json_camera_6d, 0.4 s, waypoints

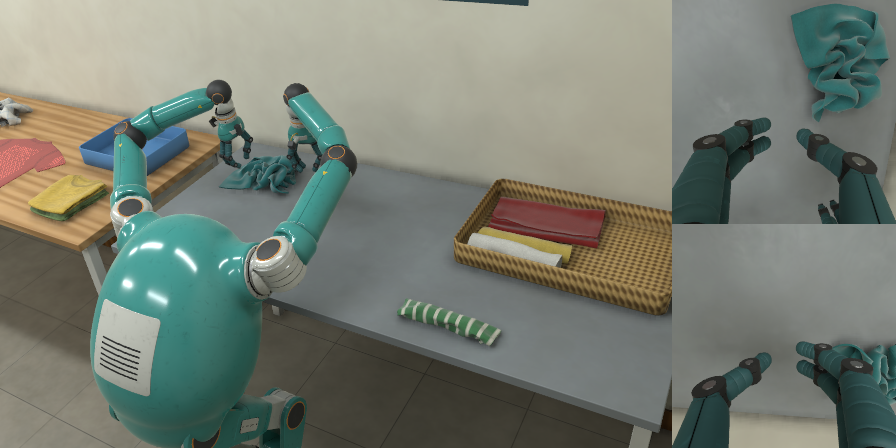R -84 -173 2034, 11 79 60, -93 -13 34, 27, tips 0 -22 146, 12 21 147, -12 21 147. L -291 -199 2066, 17 74 65, 63 -59 51, 27, tips 0 23 145, 12 -22 146, -12 -22 147. Base. Camera 1153, -10 -82 -56
{"right": {"position": [-0.084, -0.173, 2.034], "rotation": [-0.343, 0.600, -0.723, -0.933, -0.125, 0.338], "gripper": 0.027, "thumb": [0.000, -0.022, 0.146], "index": [0.012, 0.021, 0.147], "middle": [-0.012, 0.021, 0.147]}, "left": {"position": [-0.291, -0.199, 2.066], "rotation": [-0.761, -0.323, 0.563, 0.626, -0.593, 0.506], "gripper": 0.027, "thumb": [0.000, 0.023, 0.145], "index": [0.012, -0.022, 0.146], "middle": [-0.012, -0.022, 0.147]}, "base": [0.000, 0.000, 0.000]}

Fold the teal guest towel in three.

{"right": {"position": [-0.083, -0.173, 2.034], "rotation": [-0.343, 0.600, -0.723, -0.933, -0.126, 0.338], "gripper": 0.026, "thumb": [0.000, -0.022, 0.146], "index": [0.012, 0.021, 0.147], "middle": [-0.012, 0.021, 0.147]}, "left": {"position": [-0.290, -0.199, 2.066], "rotation": [-0.761, -0.323, 0.563, 0.626, -0.593, 0.506], "gripper": 0.028, "thumb": [0.000, 0.023, 0.145], "index": [0.012, -0.022, 0.146], "middle": [-0.012, -0.022, 0.147]}, "base": [-0.001, 0.052, -0.001]}
